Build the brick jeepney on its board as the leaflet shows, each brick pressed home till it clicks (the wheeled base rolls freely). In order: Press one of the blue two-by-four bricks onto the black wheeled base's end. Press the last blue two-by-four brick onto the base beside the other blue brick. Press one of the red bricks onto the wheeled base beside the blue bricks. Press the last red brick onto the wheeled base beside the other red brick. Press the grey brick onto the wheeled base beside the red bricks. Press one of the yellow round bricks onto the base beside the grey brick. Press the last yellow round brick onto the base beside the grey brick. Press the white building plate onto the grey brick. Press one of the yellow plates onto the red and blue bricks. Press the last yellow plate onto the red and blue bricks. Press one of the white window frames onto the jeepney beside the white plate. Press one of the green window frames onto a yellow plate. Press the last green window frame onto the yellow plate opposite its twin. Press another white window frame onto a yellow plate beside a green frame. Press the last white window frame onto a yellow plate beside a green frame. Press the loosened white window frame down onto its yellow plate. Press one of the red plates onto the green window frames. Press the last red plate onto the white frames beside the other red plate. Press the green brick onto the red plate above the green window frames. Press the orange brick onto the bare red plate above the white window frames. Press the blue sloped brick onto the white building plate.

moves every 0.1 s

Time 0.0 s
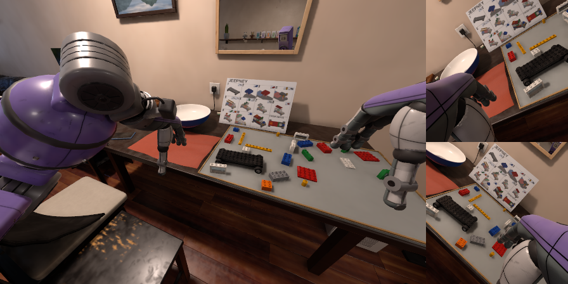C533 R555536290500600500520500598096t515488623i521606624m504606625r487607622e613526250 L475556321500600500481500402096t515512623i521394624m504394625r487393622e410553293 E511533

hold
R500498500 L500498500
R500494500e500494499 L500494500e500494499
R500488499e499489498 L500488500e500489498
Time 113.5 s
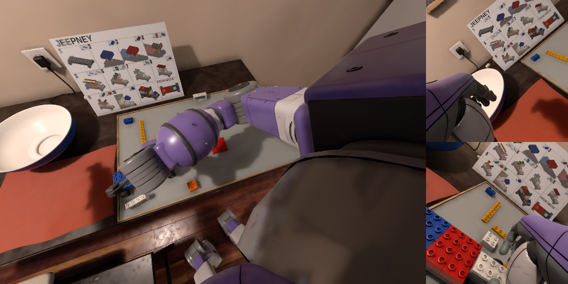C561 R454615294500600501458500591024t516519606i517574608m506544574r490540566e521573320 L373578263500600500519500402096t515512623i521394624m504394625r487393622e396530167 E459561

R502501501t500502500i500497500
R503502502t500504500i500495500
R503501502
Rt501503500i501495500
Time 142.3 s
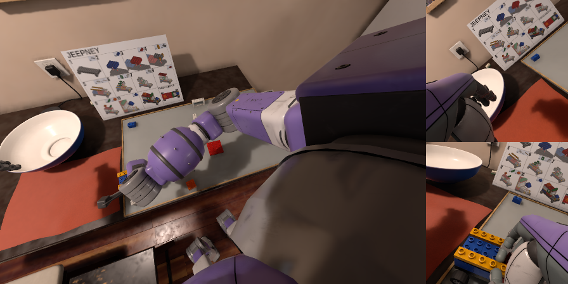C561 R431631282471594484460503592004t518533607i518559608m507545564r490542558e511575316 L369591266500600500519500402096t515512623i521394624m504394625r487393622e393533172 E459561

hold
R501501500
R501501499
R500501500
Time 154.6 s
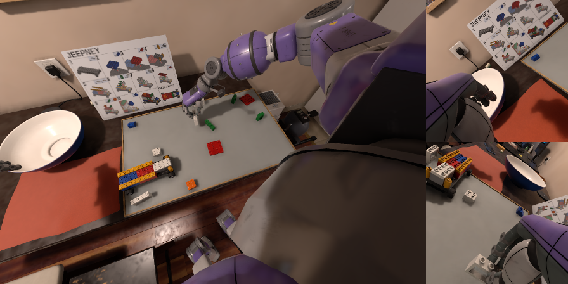C561 R479626356501600500402501479010t515534624i524560625m506560625r490541558e558539337 L369591266500600500519500402096t515512623i521394624m504394625r487393622e393533172 E459561

Rt502517494r500501498
R497495495
R491487485500498500500
R484483473500497500500
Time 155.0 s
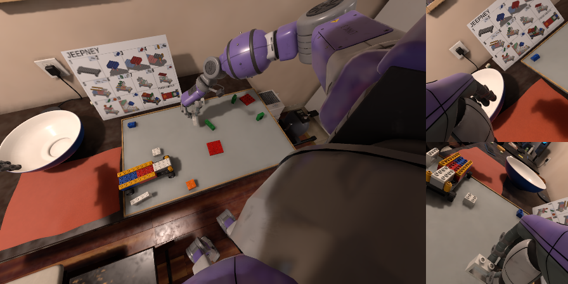C561 R477623353500600500402500478011t515534624i524560625m506560625r490542556e559538337 L369591266500600500519500402096t515512623i521394624m504394625r487393622e393533172 E459561

R478484462500496500500
R474487457501496500500e483483506
R472489454501495500500
R472490453500495501500
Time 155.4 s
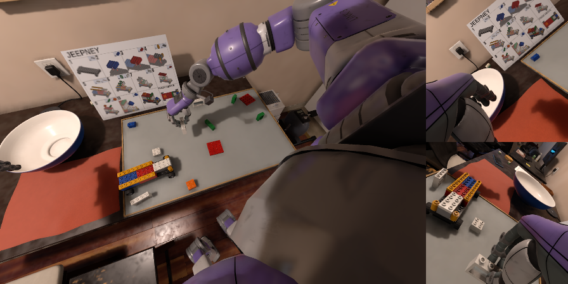C561 R467617335500600502404501472010t515534624i524560625m506560625r490542556e552531339 L369591266500600500519500402096t515512623i521394624m504394625r487393622e394533172 E459561

R473492453500496501500
R473493454500496500500
R472493453500495500500e464496501
R472495454500495501500e466501500
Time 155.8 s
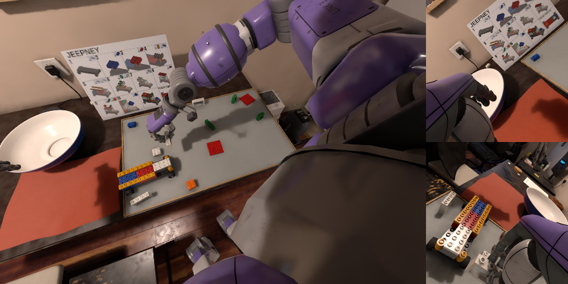C561 R455614316500600502406500465010t515534624i524560625m506560625r490542556e539528340 L369591266500600500519500402096t515512623i521394624m504394625r487393622e393533172 E459561

R473496455500496501500
R477499459500496500500
R479500465500497500500
R485504474500498501500
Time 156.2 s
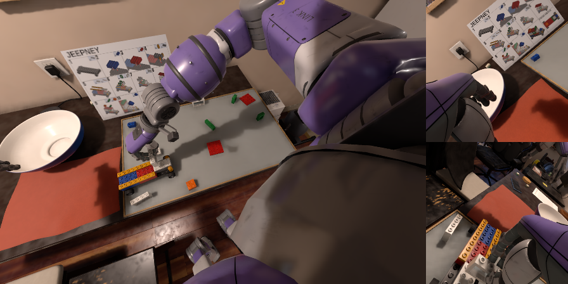C561 R445613298499600502408500460010t515534624i524560625m506560625r490542556e526532339 L369591266500600500519500402096t515512623i521394624m504394625r487393622e394533172 E459561

R489507482500498501500
R494507489
hold
hold
